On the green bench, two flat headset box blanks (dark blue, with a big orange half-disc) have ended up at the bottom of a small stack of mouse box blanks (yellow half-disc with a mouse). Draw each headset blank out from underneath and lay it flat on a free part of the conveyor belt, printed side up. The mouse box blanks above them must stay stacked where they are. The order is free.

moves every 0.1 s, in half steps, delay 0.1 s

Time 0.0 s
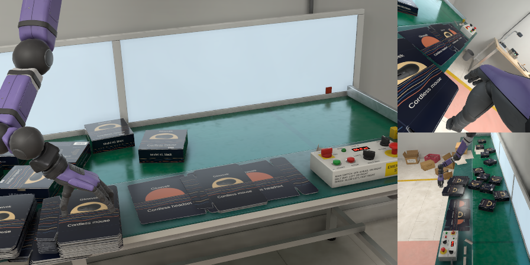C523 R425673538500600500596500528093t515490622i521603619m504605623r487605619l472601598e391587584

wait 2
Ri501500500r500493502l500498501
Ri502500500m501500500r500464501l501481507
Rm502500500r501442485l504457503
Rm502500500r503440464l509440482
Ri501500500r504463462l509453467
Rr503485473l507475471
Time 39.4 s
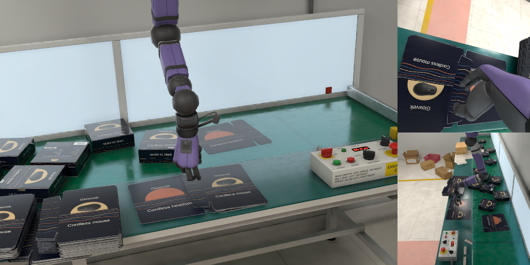C523 R487690619515580558481560423040t515520622i524575623m506575623r491531579l482532570e475598687

R382502500
R385504513
R385504524
R394506545
R405510562
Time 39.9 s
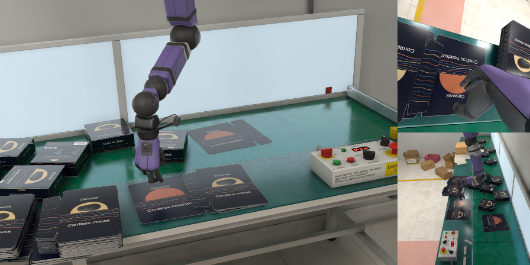C523 R458690621515580558481560422040t515520622i524575623m506575623r491531579l482532570e490599680

R420516581
R431520586
R451534577
R469546556
R485534529
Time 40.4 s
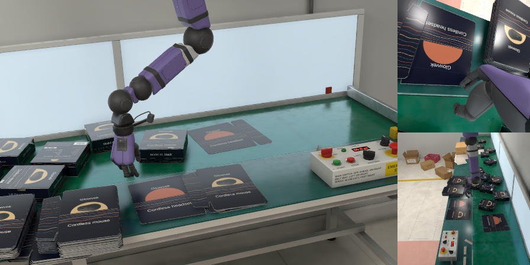C523 R441696640515580558481560422040t515520622i524575623m506575623r491531579l482532570e497600670

R494514510
hold
hold
hold
R501502499
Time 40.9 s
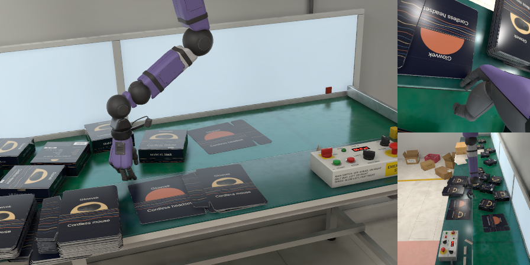C523 R440699642514580558481560422040t515520622i524575623m506575623r491531579l482532570e497600670

R504506498
R505508497
R505510497
R504510498
R503512500
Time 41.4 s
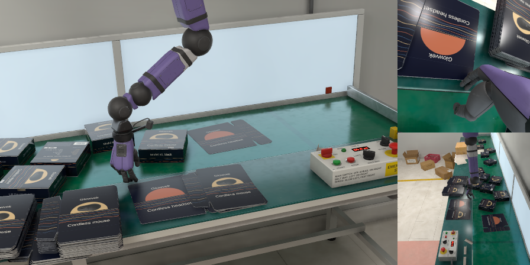C523 R441701642514580558481560422040t515520622i524575623m506575623r491531579l482532570e496600670

R500512500
R500512500
R500498503
Ri500505501m500503501
Ri500505501
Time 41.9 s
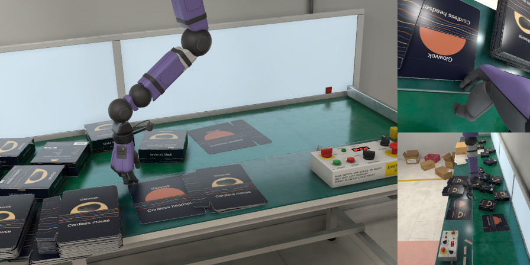C523 R441702642514580558481560422039t515520622i524574623m506574623r491531579l482532570e496600670

Ri500502500
hold
hold
R503502484
R507502468i501503500
R509502457
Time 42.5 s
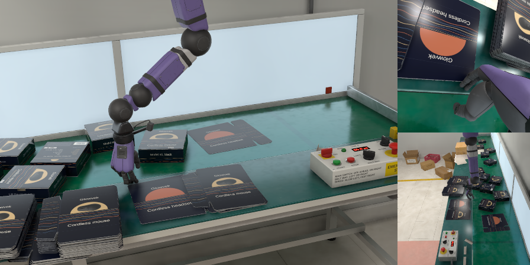C523 R441702639514580558481560422039t515520622i523574623m506574623r491531579l482532570e494600670

R509500457m500501500
R507500458
R506500457i501504500
R507502458i501504500
R506502460
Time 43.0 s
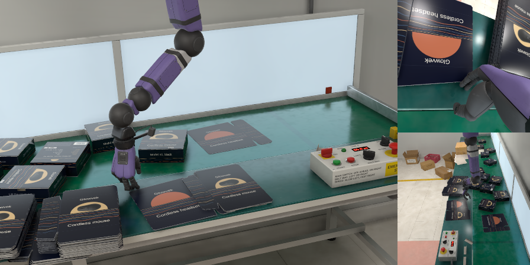C523 R443702628514580558481560422039t515520622i524574623m506575623r491531579l482532570e489601670

R504500474i500505500
R502500489i500506501
hold
hold
Ri501506500
R501486499t500493500i501515499m500508500
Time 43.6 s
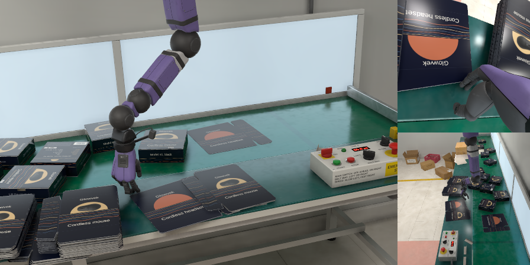C523 R444702625514580558481560422039t515520622i523574623m506575623r491531579l482532570e487602670

R501460496t500489500i501521498m500512500
R511452472i500517498
R524468433500502500500i500507500
R535488400i500496501
R540496389501502499500i500493501
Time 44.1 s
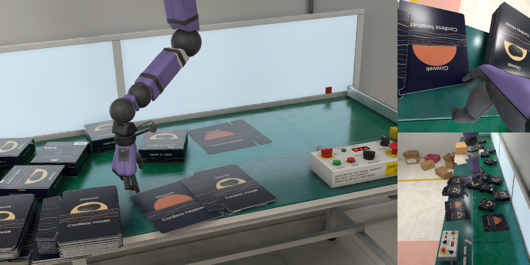C523 R447694616514580558480560422066t515509622i524594622m506587623r491531579l482532570e483602670

R542498390501502499500i500494501
R540498389499504499500
R539498390
R539498393
R537500392500502500500
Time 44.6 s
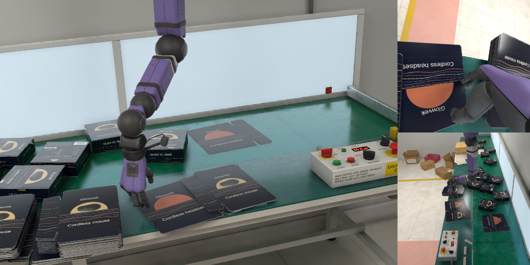C523 R458694589516580558479560423063t515509622i524587623m506587623r491531579l482532570e474603651

R539502393500504500500
R538508397
R534518407
R524520431
R511512464
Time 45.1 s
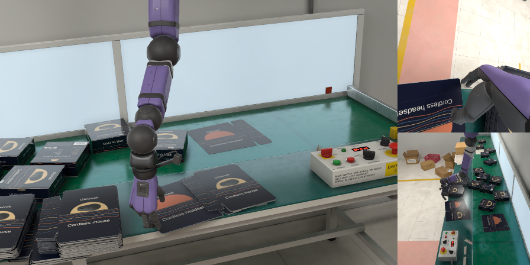C523 R467696563517580558478561424063t515509622i524587623m506587623r491531579l482532570e472597625

hold
R499502504
hold
R501502501t500503500i500497500m500496500
R503516508500502500500i500496500m500495500
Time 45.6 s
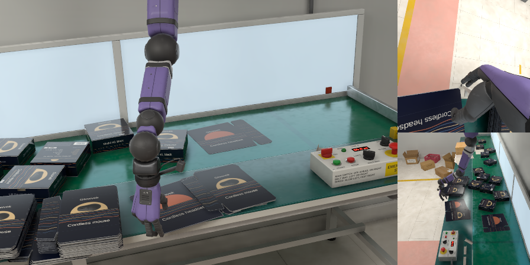C523 R468697561517580558478560423063t515509622i524587623m506587623r491531579l482532570e472596624

R505530515500504500500t500503500m500495500
R504536520t500503500i500497500m500495500
R505536518500502500500i500496500m500495500
R505538518500504500500t500503500m500495500
R507536517t500503500i500497500m500495500
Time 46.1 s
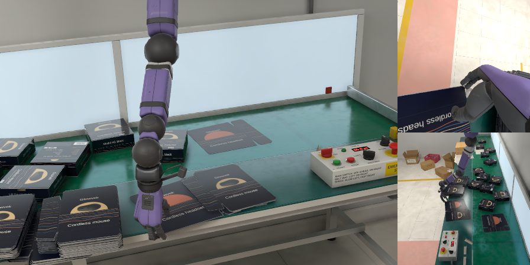C523 R469705565518580558476560424051t515514622i524580623m506578623r491531579l482532570e471595621

R505524512t500503500i500497500m500495500
R502508504t500503500i500496500m500495500
Rt500503500i500495500m500495500
Rt499503500i500494500m500495500
Rt499503500i500493500m500495500
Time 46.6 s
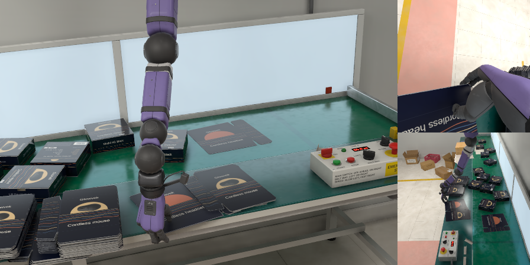C523 R470709567519580557475560424040t516518622i524574623m506571623r491531579l482532570e471594620

Rt500504500i500493500m500495500
Rt500505500i500493500m500495500
Rt500505500i500499500m500495500
Rt500501500m500495500
Rm500495500
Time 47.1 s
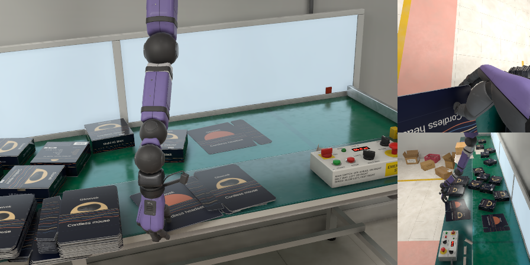C523 R470709567519580557475560424029t515522622i524568623m506563623r491531579l482532570e471594619

Rm500495500
Rm500495500
Rm500495500
Rt501508499i499495500m500498499
Rt501517496i499491499m500495497r500499496l501500498
Rt502524492i498488497m499491494l502499496
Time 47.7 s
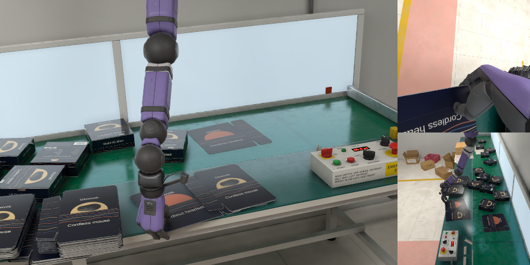C523 R470709567519580557475560424024t515523622i524567623m506557623r491531578l482532570e471594619

Rt502520493m499491495r500499496
R494490498t502517495i499491498m499493497r500499496l502499496
R485470492t503517495i499492498m500492496r500499496l501499496
R478452489t503518495i499491498m500491496r500499496l501499496
R474444487t503518494i498490497m500491495r500499496l501500496
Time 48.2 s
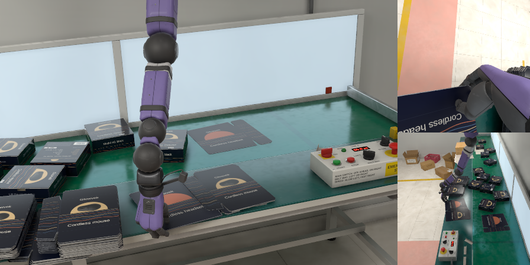C523 R468705566519579559475562425015t515529621i524563623m506554621r491530573l483530563e471596623

R474442485m499493496r500499496
R469440483t502518494i499489498m499494498r500499496l500500498
R468438479i499491498r500499496l500500498
R463440478497500500500
R456446474t500518494i498488497m500493498r500500496l500501498
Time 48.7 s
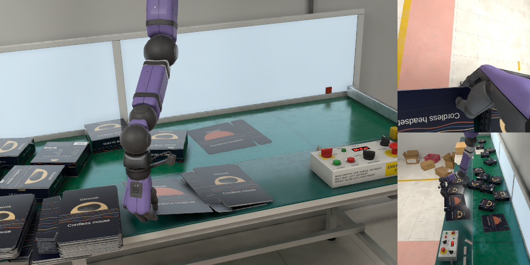C523 R461690562519579558475561425007t516533620i523560622m505549620r492528568l483530558e470598628

R447452472
R444456469t500520493i499488496m500494498r500500497
R443454471
R450444475
R462428482t499520492m500493497r500501498
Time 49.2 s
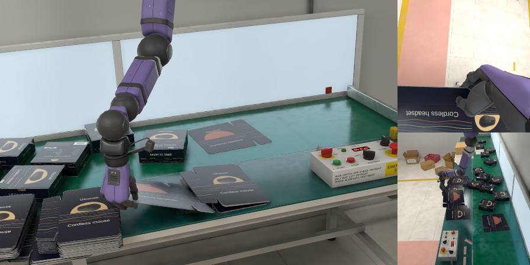C523 R448678555520579557475561425001t516535621i523555621m505547621r492528565l483531556e465595623

R484414500i499494498m499490495
R507402517
R523398528t500519493m497487494
R529394531
R527394532500500500500
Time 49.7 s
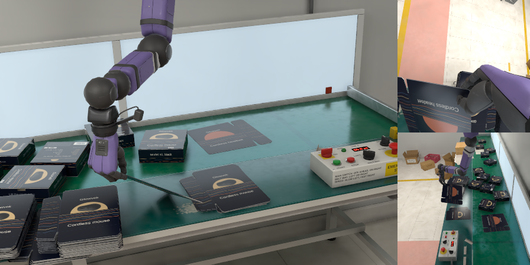C523 R447654557519580557475560424000t516537621i523552620m506547622r492529564l483531556e467598630

R527394532
R527398532493500502500t499520491i499495498
R526402531479500505500
R528408535469500507500
R529408534466500508500
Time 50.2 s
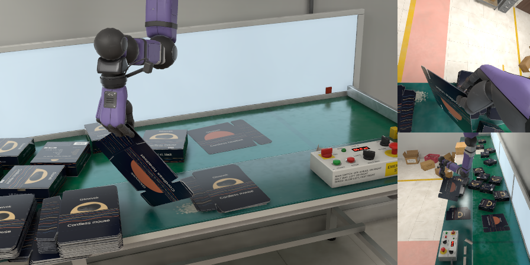C523 R453628565516586548473550418000t516537622i523552620m506545622r492529564l483531556e471601640

R523426526473500506500
R511462512486500504500
hold
Rt498520490i499497499
R500500500
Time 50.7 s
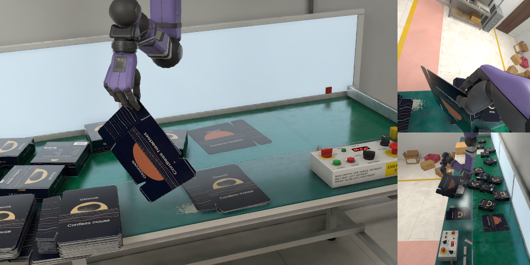C523 R456617568513593533471536411000t516537622i523552620m506545622r492529564l483531556e473602646

R507500501500498500500
R546500503500492497500
R588500506500486497500
R614500507498484496500
R615500509500484494500
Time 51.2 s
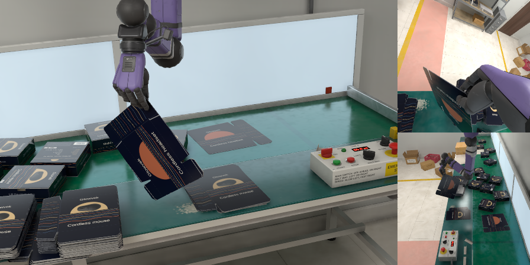C523 R468617569511593534477536409000t516537621i523552620m506545622r492529564l483531556e475602648

R615500509501482493500
R615500509501482493500
R614500513501482493500t497520491m499489494
R614500516501482493500
R613500523501482493500
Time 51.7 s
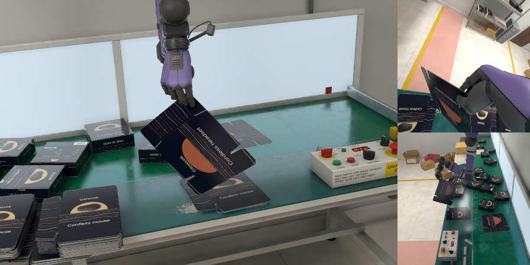C523 R497617572510593536493537407000t515537621i523552620m506545622r492529564l483531556e478602650

R611500532502484494500
R607500542502484494500
R605500548502484494500t496521490i500498499
R600500559504484493500
R595500565504484493500
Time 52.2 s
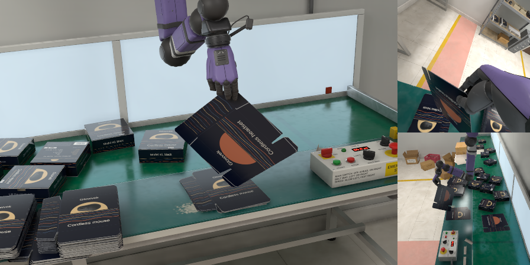C523 R524617582508592539508538408000t515537622i523552620m506545622r492529564l483531556e480602651

R588500573504486493500
R583500579505486494500
R576500586505488494500
R572500591505488494500
R565500595508490494500
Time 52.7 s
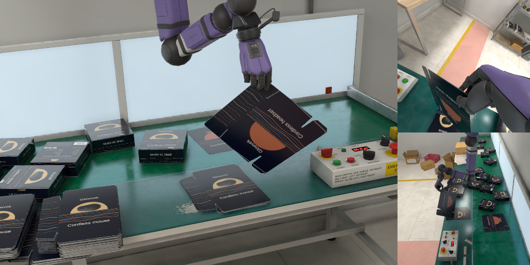C523 R544617602508590543521540411000t515537622i523553620m506545622r492529564l483531556e480603655

R560500598508494494500
R551500602510496495500i500499500m498489493
R543502605510498495500
R536500607511500494500
R528502610511504494500
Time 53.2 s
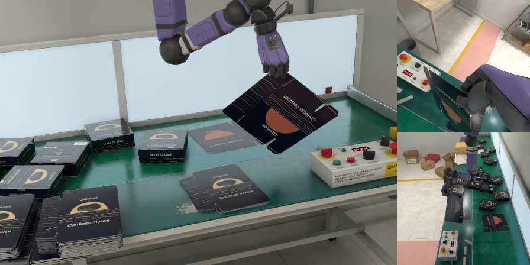C523 R557617628509587549527545415000t515537622i523553621m506545622r492529564l483531556e478603658

R521500612514506494500
R514502614515508495500
R505500614515510495500
R501502613517512496500
R498502613517514499500
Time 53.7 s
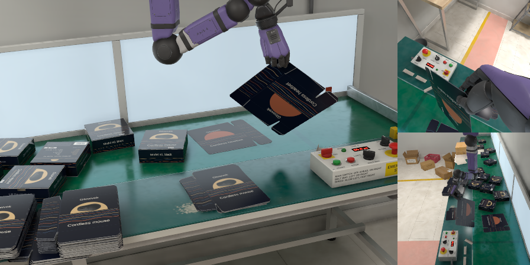C523 R561617656516581556523552418000t515537622i523553621m507545622r492529564l483531556e471603659

R504504613518516500500t495522489i500497499m498489493
R511506614517516502500
R518508612517518505500
R526508612515518508500
R533510610512518511500
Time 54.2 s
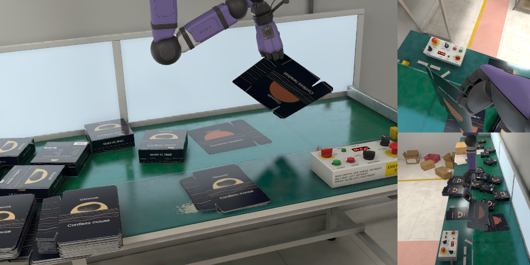C523 R563618685523573564511563423000t515537622i524553621m506545622r492529564l483531556e476603658

R543514608509520514500
R550516603508522515500
R557516599505522515500
R560516596502520515500
R564518594501520514500
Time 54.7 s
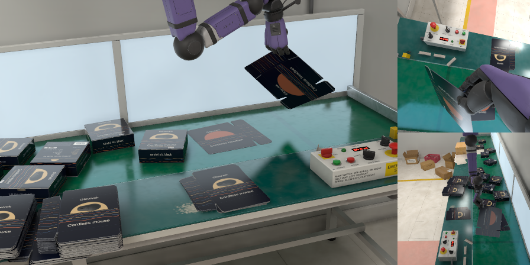C523 R575622711526573563489567427000t515537622i524553621m506545622r492529564l483531556e497600669

R565518592499522513500
R565520592502522507500
R563522591506522500500
R557530583508522497500
R551540569505522497500
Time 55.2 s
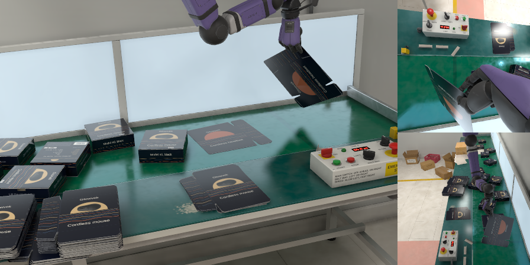C523 R591628735533574559471567432000t515537622i524553621m506545622r492529564l483531556e514591683

R526556528503514500500
R499572483500508500500
R476578449499502501500
R471572442499500501500t497522489i499499500m498488493
R471564442497500503500
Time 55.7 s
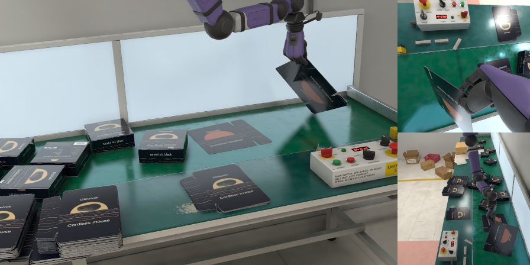C523 R594643735538574556465568435000t515537621i524553621m506545622r492529564l483531556e512593681

R471564442497500503500
R471562445497500503500i499495498
R471564448498500506500
R476564452496500504500
R479566455496500504500
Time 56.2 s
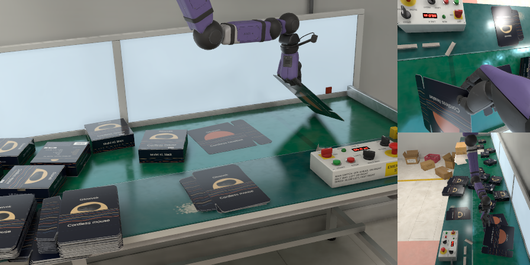C523 R587660722535576554463565433000t515538621i524555621m506545622r492529564l483531556e504597674

R478568459496500504500
R482568463
R484570467497502503500
R485572468498502506500t497521490m497486491
R487570472498500506500
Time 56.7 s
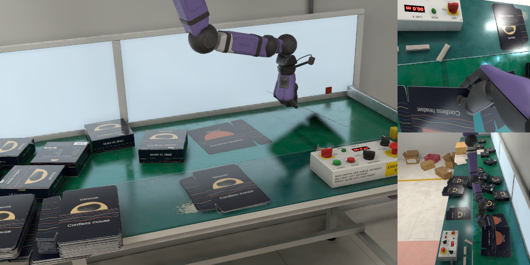C523 R582678712533578553461562432000t514537621i524556621m507547623r492529564l483531556e502598671

R490564475496500504500
R489544485
R495518493
hold
hold
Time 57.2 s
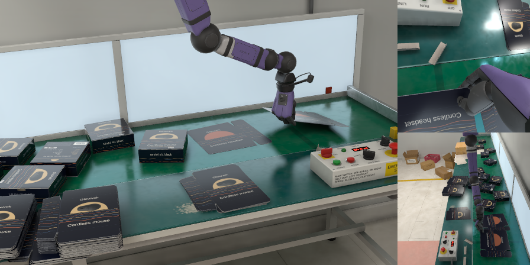C523 R580688708532578553460562433002t513536621i524557622m507549624r492529564l483531556e503598670

R496520496t499517493i499494498m498487492
R495540493t500506498i500498500m499496498r500500499
R495550490t500499500i500501500m500501500r500500501
R498546490t500498500i500501500m500502500r499500500
R495544490t500497500i500503500m500501499r500500499
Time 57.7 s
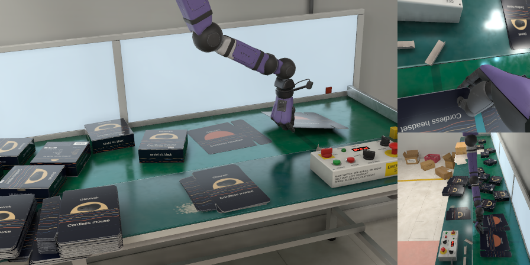C523 R579696707532579553459562432008t513534621i525561623m507553625r492529565l483531556e507597672

R495538490t500497500i500505500m500501498r500500499
R492524485t501489500i500514500m500517498r500501506l500500506
R489508479t502479500i499521500m500533497r500501507l500500505
R483498474t502474500i499526499m499532497r500501504l499501507
R483490471t501475500i499530496m499527498r500501503l500500507
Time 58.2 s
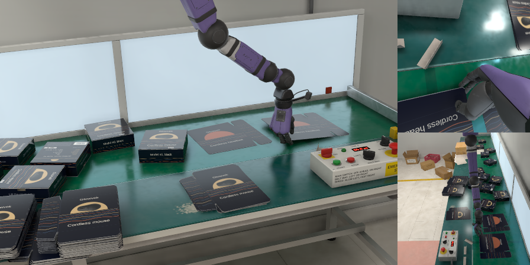C523 R577702703531580552459561432044t514517622i525576623m507577623r492530570l483531561e507597671

R477480466t500477500i499531493m500529499r499501503l500500506
R472464462i499530492m500528499r499501503l500501505
R474444463t500492500i499520492m500523497r499501503l500501504
R480426469i501500500m500509499r500501503
R484412473i501492504m500495502
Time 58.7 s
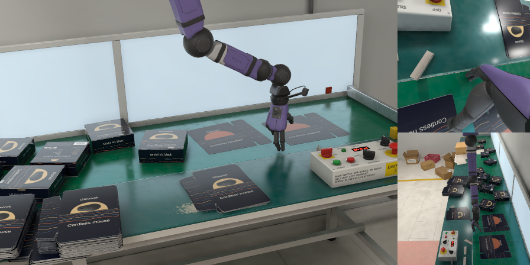C523 R572693695531580552459560431093t515490622i523614615m506614620r491531576l482532569e493601664

R484414475i501491504m500491503r500500501l501501502
R491442486m500492502
R497476495i500498501
hold
R500498500
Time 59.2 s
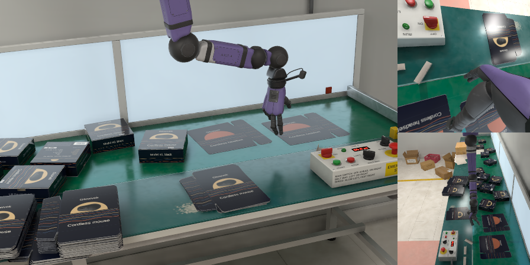C523 R570679691531580552459560431093t515490622i524604619m506606623r491532578l482532570e486602662

hold
hold
hold
hold
hold
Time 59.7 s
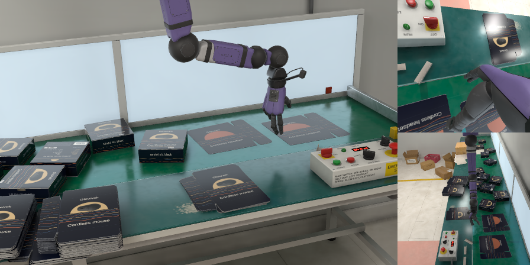C523 R570679691531580552459560431093t515490622i524604619m506605623r491532578l482532570e486602662

hold
hold
hold
hold
hold
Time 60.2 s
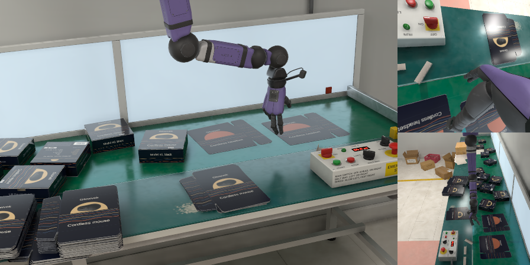C523 R570679691531580552459560431093t515490622i524604619m506605623r491532578l482532570e486602662

done
